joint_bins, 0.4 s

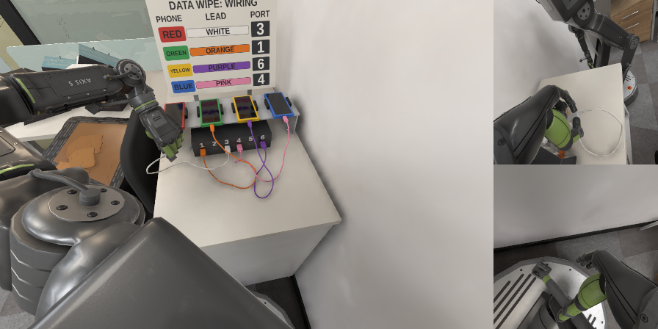R joints -16 3 -2 25 28 0 65, 43 -219 412, 13 57 -81, 9 -82 -57, 96, tips 15 -12 123, 21 106 124, 4 106 125, -13 107 122, -28 104 102. L joints 55 102 -67 99 -49 85 75, 262 465 1000, -1 1 -100, 12 99 1, 2, tips 18 -35 106, 20 -58 108, 7 -45 62, -10 -42 56, -22 -42 51. Torso joints 470. Base. Head 37 50. Camera 81 48 1434, 52 38 -77, 60 -80 0

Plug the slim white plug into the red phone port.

128 128 128 128 128 128 128 255 128 128 128 128 128 128 128 128 128 128 128 128 128 128 128 122 138 124 114 144 80 181 2 128 128 128 128 128 128 128 128 128 128 128 128 128 128 128 128 128 128 128 128 128
